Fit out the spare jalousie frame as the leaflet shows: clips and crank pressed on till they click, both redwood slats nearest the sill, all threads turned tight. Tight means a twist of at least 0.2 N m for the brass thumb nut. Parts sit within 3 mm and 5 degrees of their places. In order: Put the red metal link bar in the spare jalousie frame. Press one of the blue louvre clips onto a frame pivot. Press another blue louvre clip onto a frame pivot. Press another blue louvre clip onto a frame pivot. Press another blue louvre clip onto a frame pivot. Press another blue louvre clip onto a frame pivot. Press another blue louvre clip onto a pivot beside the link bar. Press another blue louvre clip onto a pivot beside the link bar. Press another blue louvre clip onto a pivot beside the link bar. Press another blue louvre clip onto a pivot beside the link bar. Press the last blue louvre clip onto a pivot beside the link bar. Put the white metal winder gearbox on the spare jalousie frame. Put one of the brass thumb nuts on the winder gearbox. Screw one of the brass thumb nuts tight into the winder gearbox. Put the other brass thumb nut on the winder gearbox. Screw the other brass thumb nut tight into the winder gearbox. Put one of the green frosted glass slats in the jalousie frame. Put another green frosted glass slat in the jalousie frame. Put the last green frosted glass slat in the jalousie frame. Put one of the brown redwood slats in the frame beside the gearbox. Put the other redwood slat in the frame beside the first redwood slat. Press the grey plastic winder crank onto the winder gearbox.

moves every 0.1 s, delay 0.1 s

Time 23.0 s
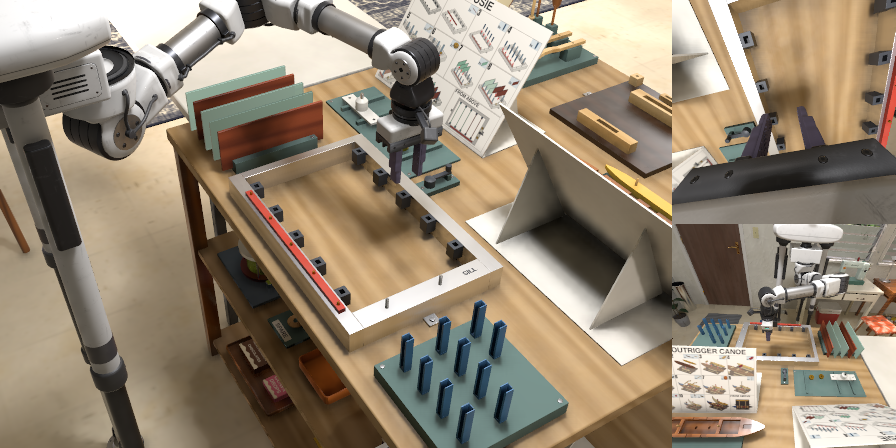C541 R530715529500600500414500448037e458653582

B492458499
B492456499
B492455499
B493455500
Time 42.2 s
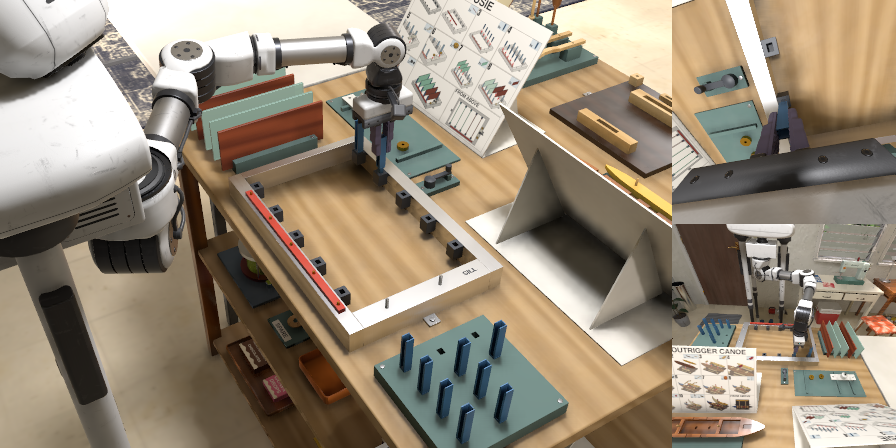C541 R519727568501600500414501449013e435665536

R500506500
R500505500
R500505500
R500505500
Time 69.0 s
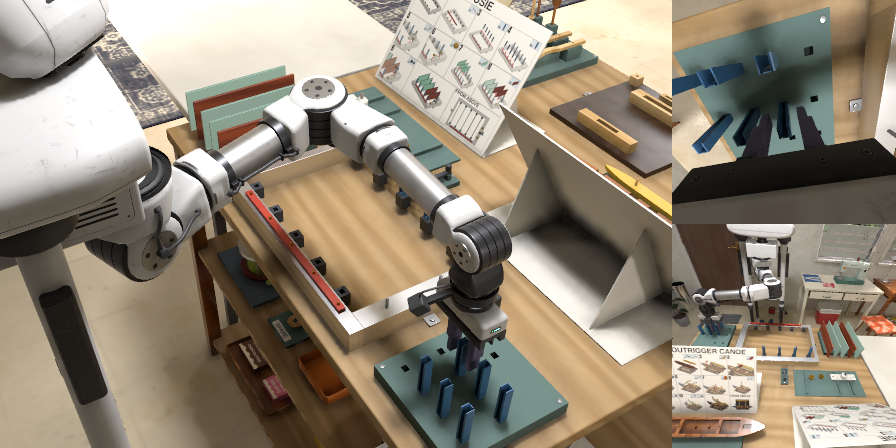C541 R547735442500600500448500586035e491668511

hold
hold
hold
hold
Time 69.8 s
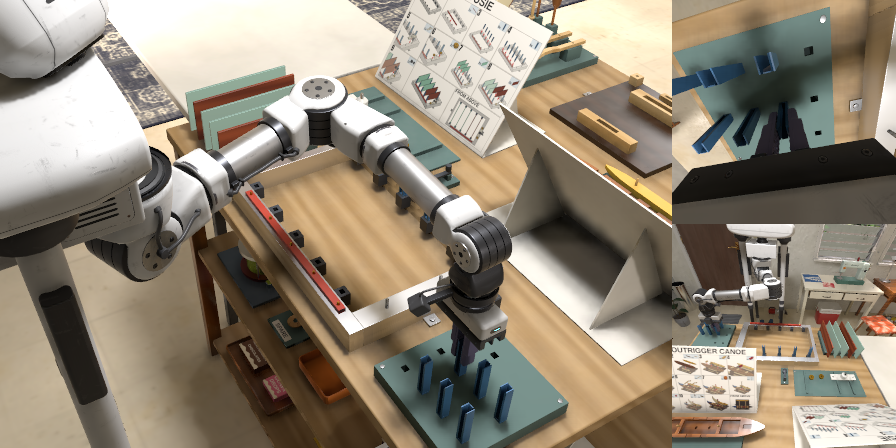C541 R547735442500600500448500586013e491668511

R500462508
R502457518
R504468537
R505483554
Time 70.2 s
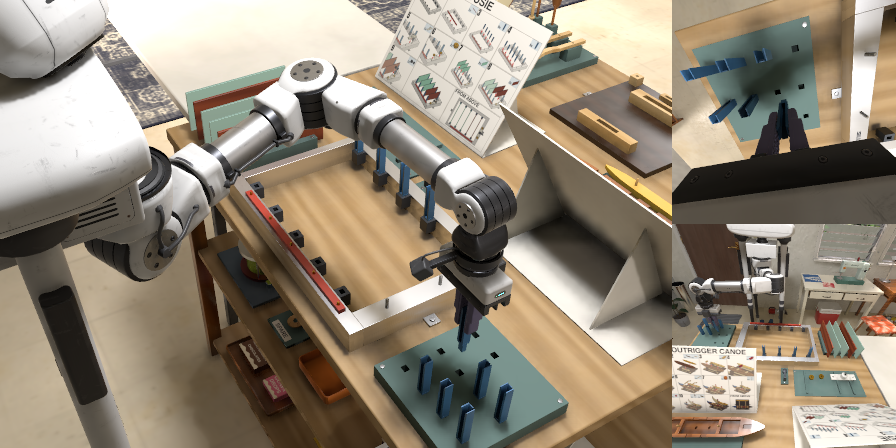C541 R548719447500600500449500586013e488661513

R506494564500500500500
R506498566
R506499565
R506498565
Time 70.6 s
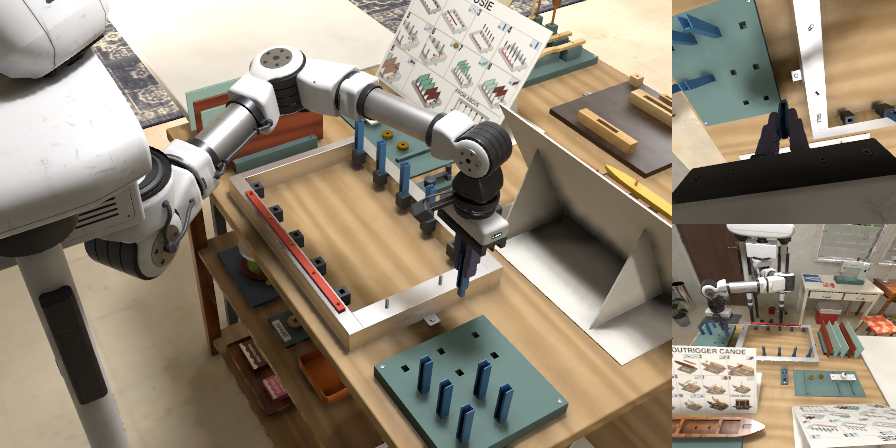C541 R549716474500600499449500586013e476661522

R507498565
R506499564
R506504558
R505510549
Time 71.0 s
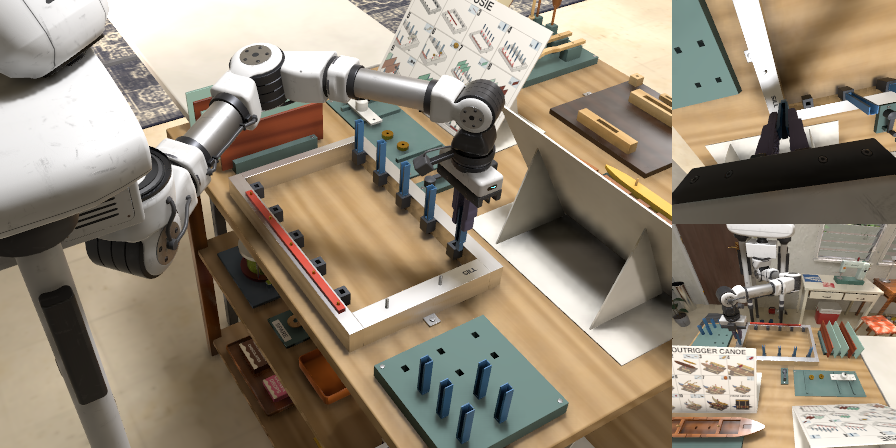C541 R551716501500600499449500586013e467662527

R503516530
R501519513
R500515503
R500509500
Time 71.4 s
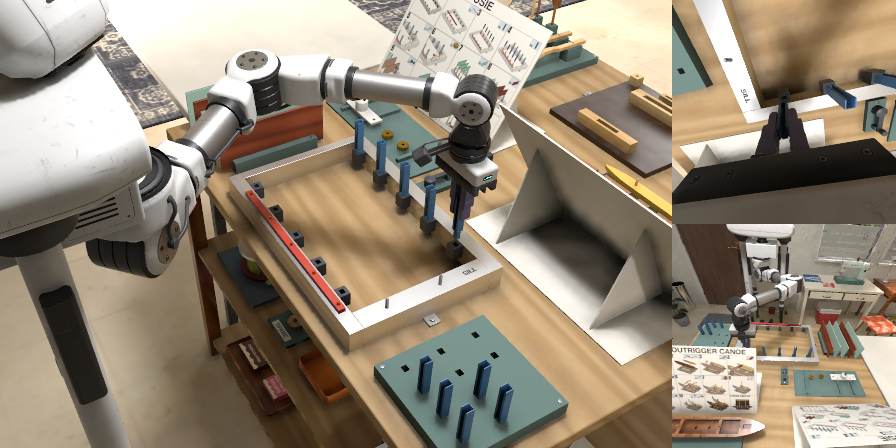C541 R552722512500600500449500586013e464666529

hold
hold
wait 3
R500501500
R500502500
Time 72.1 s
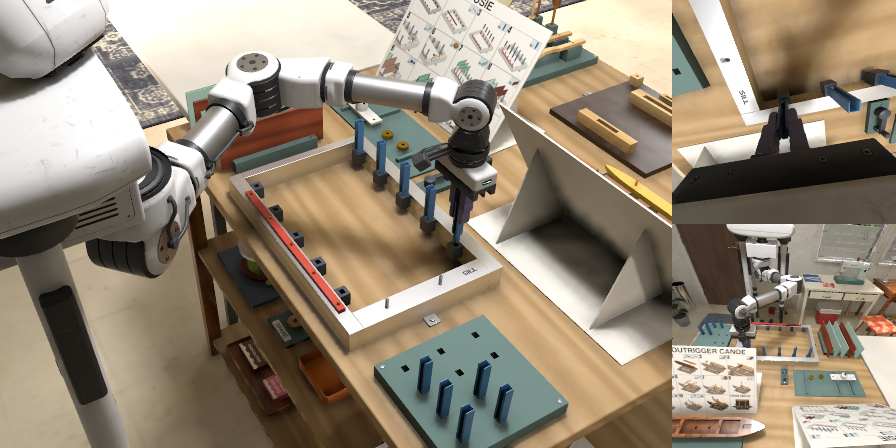C541 R552724512500600500449500586013e464667529

R500504500
R500505500
R500506500
R500506500
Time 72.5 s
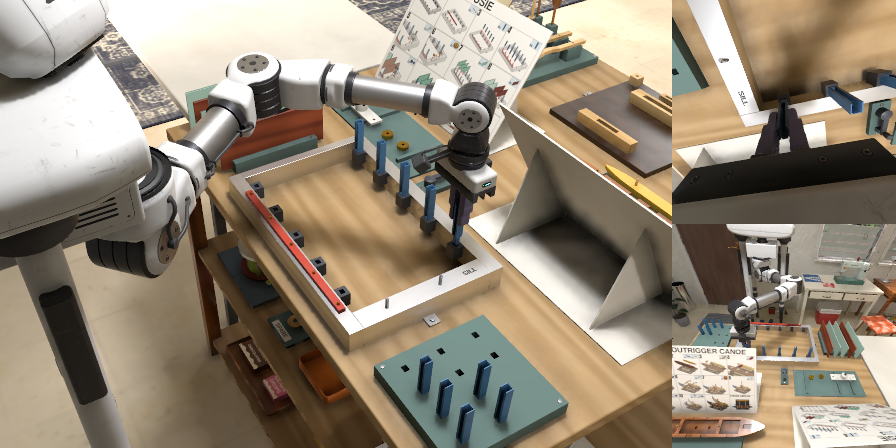C541 R552725512500600500449500586013e464667529

R500506500
R500505500
R500505500
R500505500
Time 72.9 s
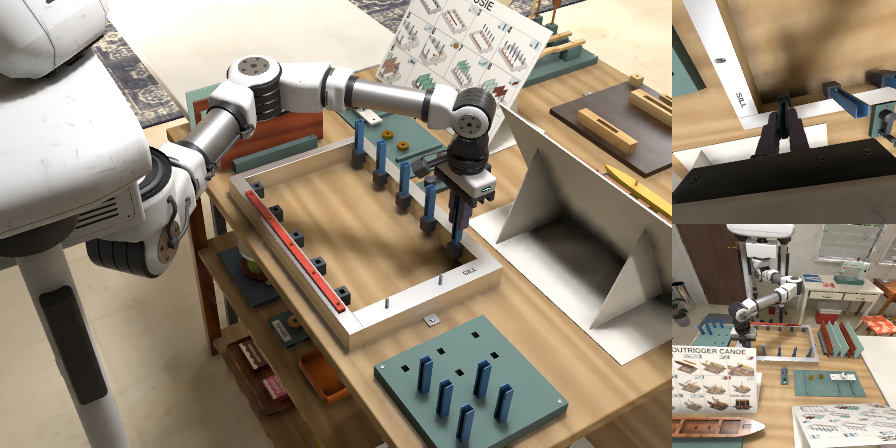C541 R552728512500600500449500586013e464669529

R500506500
R500506500
R500506500
R500505500
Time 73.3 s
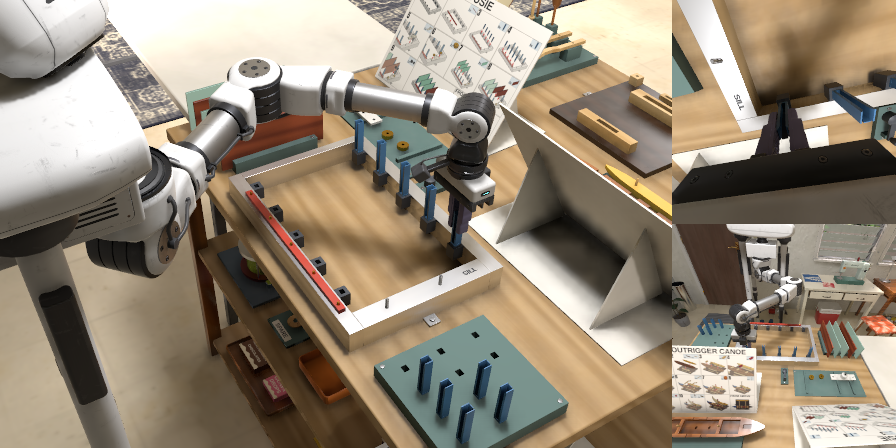C541 R552730512500600500449500586013e464670529

R500507500499500500500
R500510500
R500512500
R501501500500500500500
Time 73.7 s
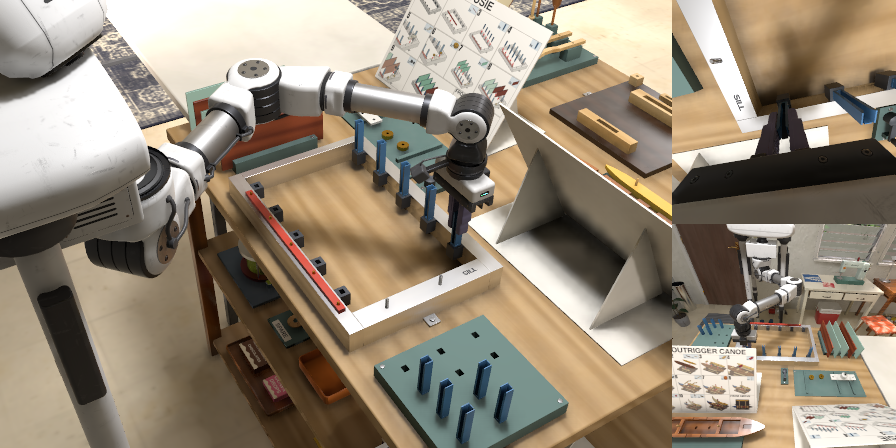C541 R552730512500600499448501586013e464670529

hold
hold
hold
hold
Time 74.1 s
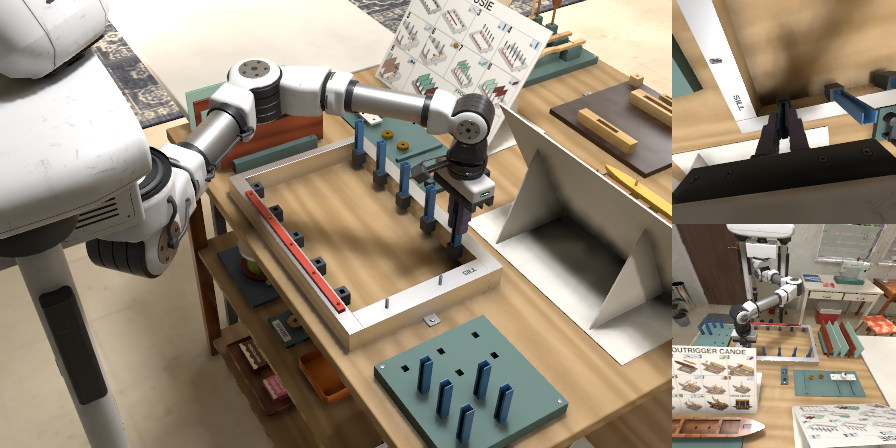C541 R552730512500600500448500586013e464670529

hold
R500499499
R500497499
hold
hold
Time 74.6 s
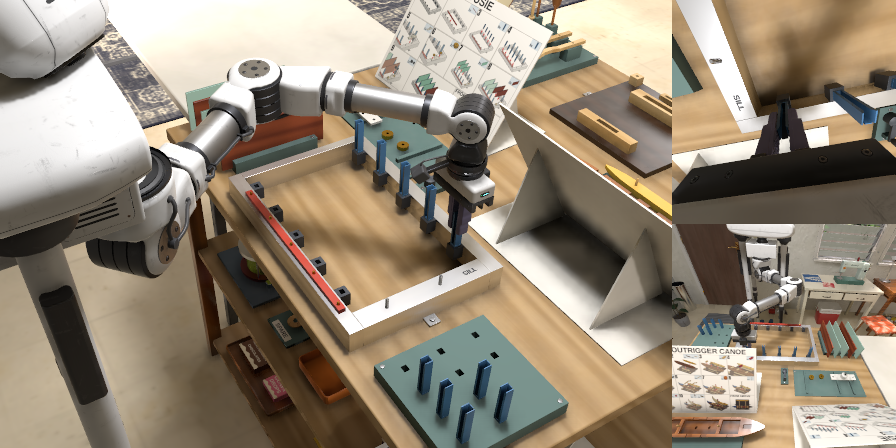C541 R552730512500600500448500586013e464670529

R500499500
hold
hold
hold
R500500500
hold
hold
hold
R500500500500500500511
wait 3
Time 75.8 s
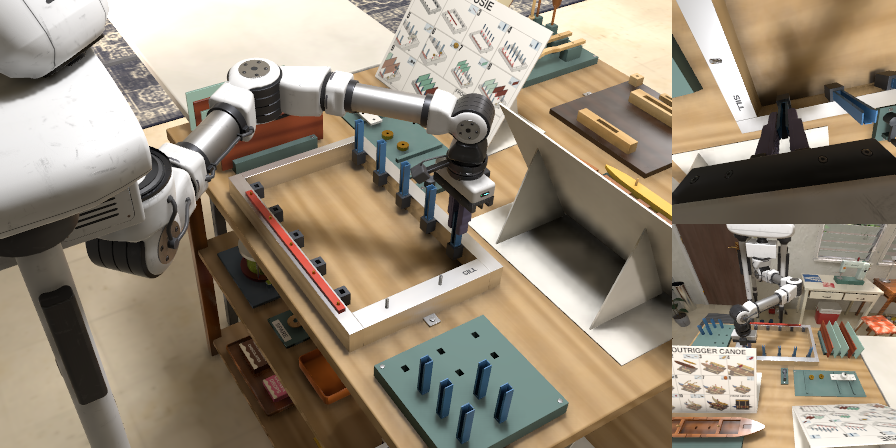C541 R552730512500600500448500586014e464670529

R500496500
R500482500
R500465500
R500451499
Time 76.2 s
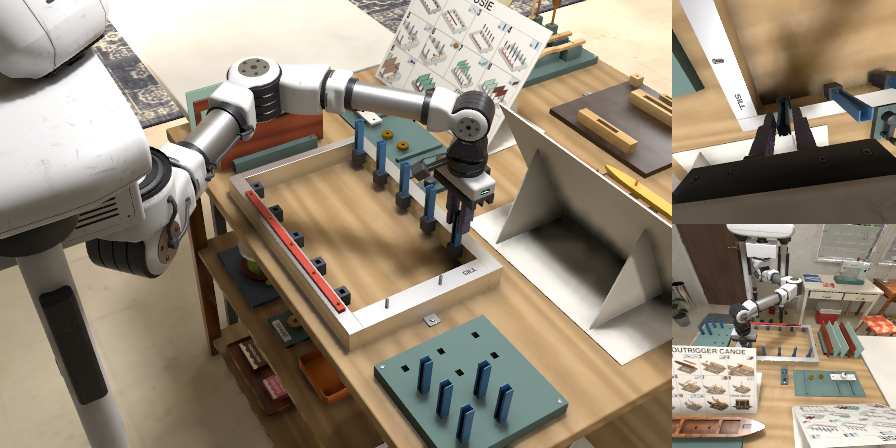C541 R552727512500600500448500586024e464668529

R498447493500500500503
R493461473
R487481454500500500504
R484500443
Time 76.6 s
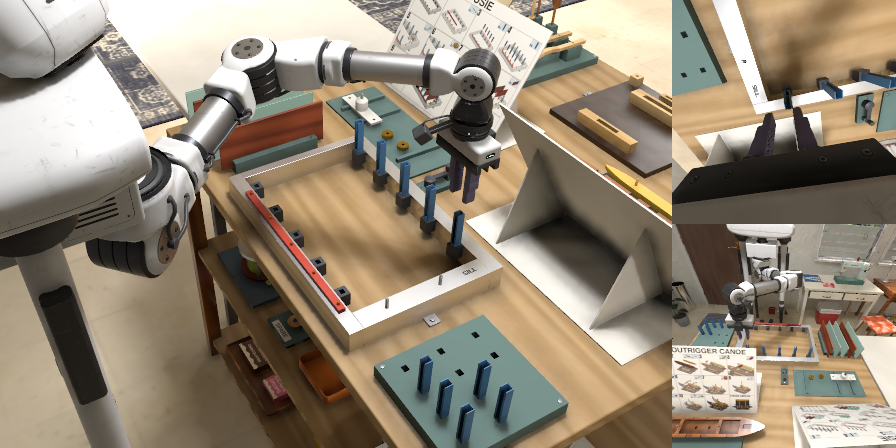C541 R551708508501600500448501586027e464659528

R483510439
R483515437
R483515437500500501504
R483515437
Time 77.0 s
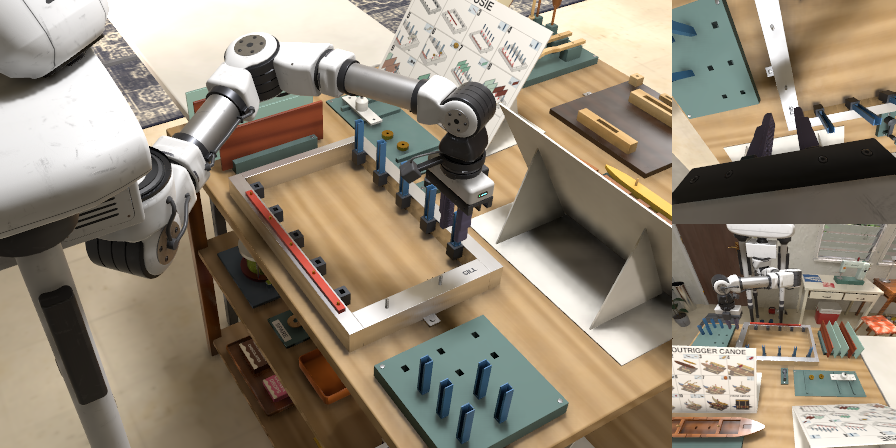C541 R545710482501600500448500586028e466657526

R483515438
R483515438
R483515438499500500504
R483514439
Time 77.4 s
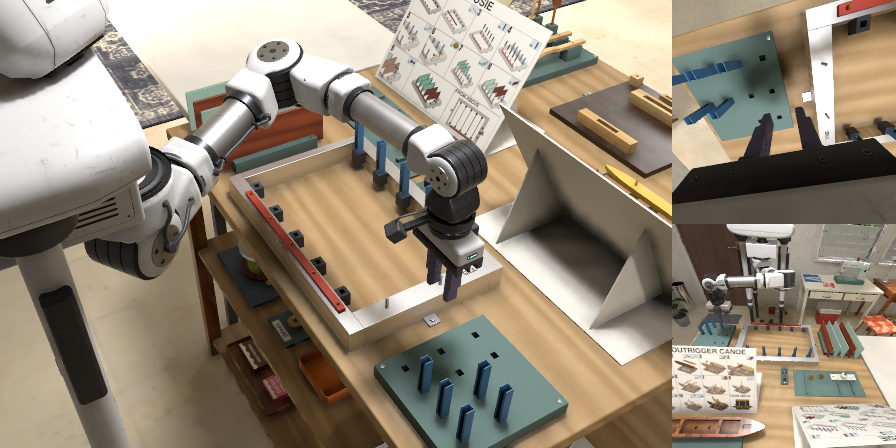C541 R538716456500600501448499586032e476657520

R485516446
R490524465
R495531484
R499530496
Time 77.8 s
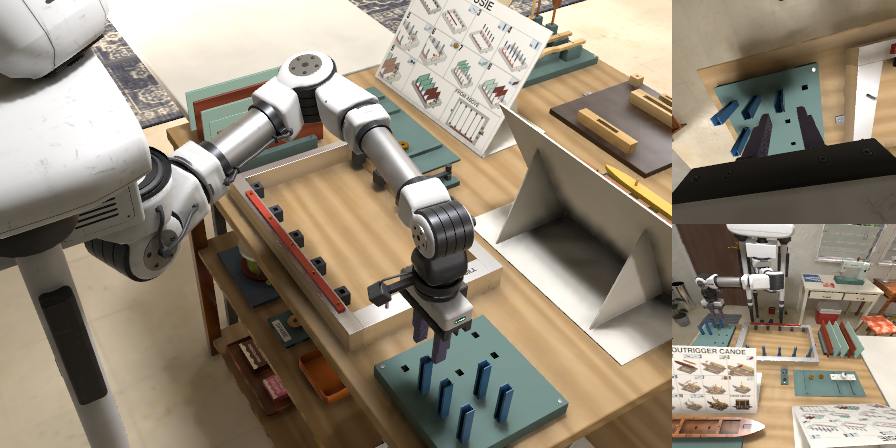C541 R533724434500600500448500586036e488659512

R500524499
R500515500
R500508500
hold
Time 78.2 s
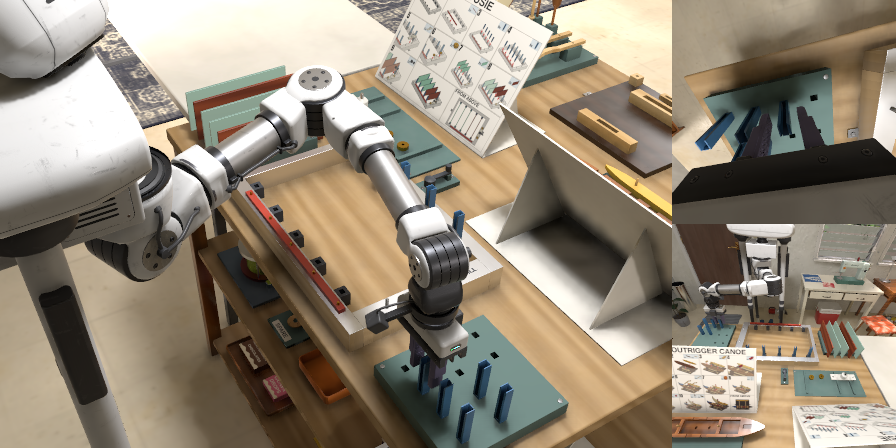C541 R532735433500600500448500586036e490664511

hold
hold
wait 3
R500500501500501500464
hold
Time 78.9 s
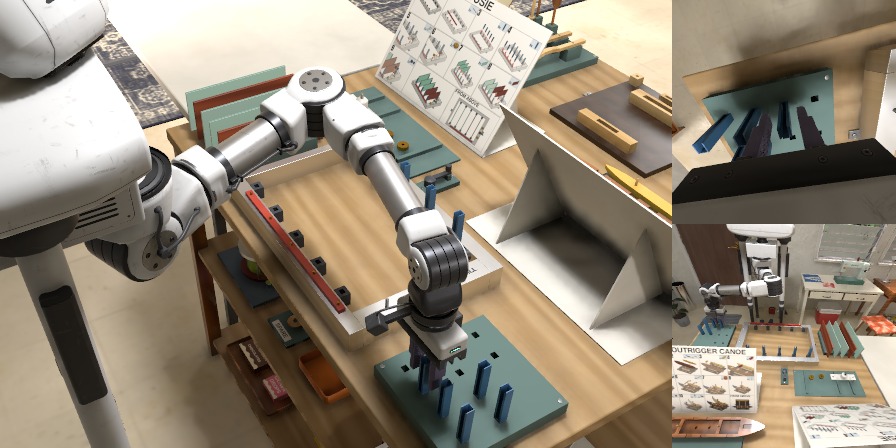C541 R532735433500600500448500586036e490664511

hold
hold
hold
hold
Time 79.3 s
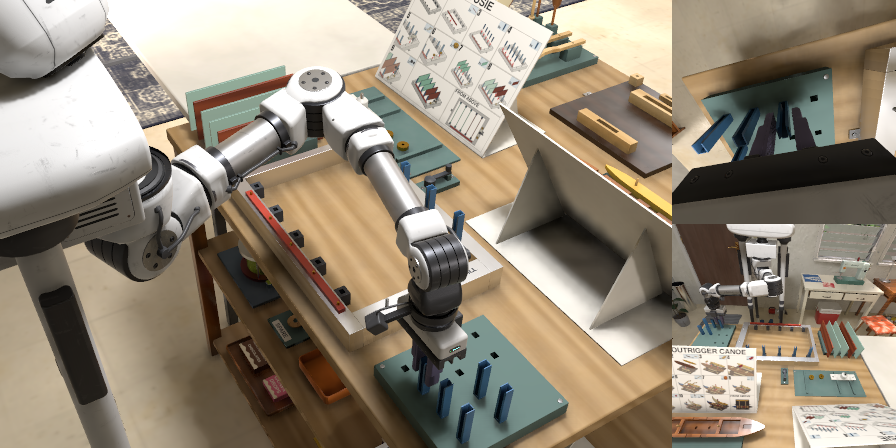C541 R532735433500600500449500586016e490664511

hold
hold
R500498500
R500488500
R499475501501499500500
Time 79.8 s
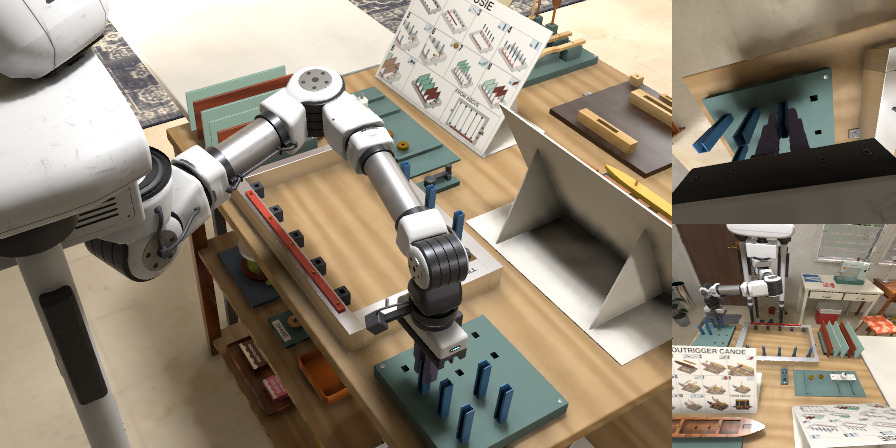C541 R532735433500600500449500586013e490664511

R495462507501494500500
R490457517500488500500
R481469534499476500500
R472486548500465500500
